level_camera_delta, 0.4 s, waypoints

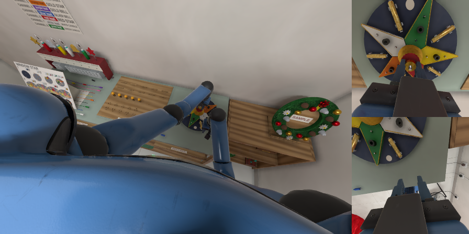R 203 754 276, 0 100 -1, 96 0 -27, 37. L 183 793 486, 0 100 0, -90 0 43, 28. Base. Camera 881, 0 89 45, 100 0 0

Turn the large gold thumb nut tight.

R500500500 L500500499500500501512 B500500500
